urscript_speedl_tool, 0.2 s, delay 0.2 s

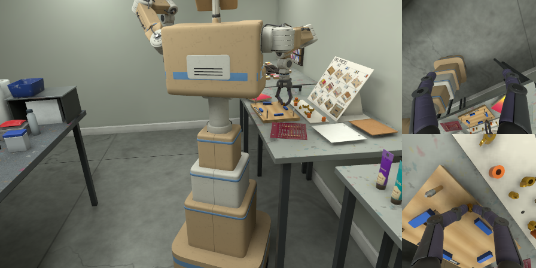R 463 556 1672, 3 100 -1, 75 -3 -66, 6, tips 0 -10 144, 0 13 146. L -202 282 1861, 0 100 0, 46 0 89, 126, tips 0 75 146, 0 -74 147. Base. Camera 1412, -2 40 92, 100 6 0

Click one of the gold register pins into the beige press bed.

speedl(in_tool([-0.004, 0.003, -0.016, 0.03, 0.01, 0.00]), a=5) # right
rq_move(231) # right
set_thumb([0.000, 0.000, 0.000]) # right
set_index([0.000, 0.000, 0.000]) # right
speedl(in_tool([-0.001, -0.005, -0.002, 0.00, 0.00, 0.00]), a=5) # left
rq_move(0) # left
set_thumb([0.000, 0.000, 0.000]) # left
set_index([0.000, 0.000, 0.000]) # left
set_base([0.000, 0.000, 0.00])
